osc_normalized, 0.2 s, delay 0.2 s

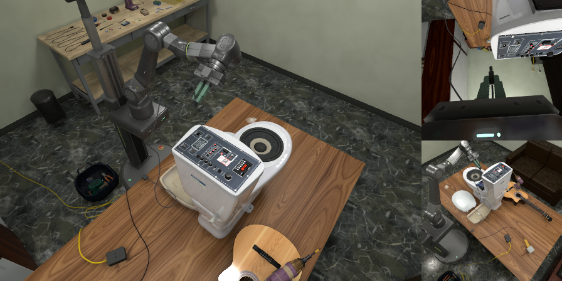R 615 -169 744, -9 -82 -57, 99 -11 0, 10. Camera 1033 -745 1351, -34 55 -77, 85 53 1

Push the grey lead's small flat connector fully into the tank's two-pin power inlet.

[0.010, -0.015, -0.012, 0.000, 0.000, 0.000, 1.00]
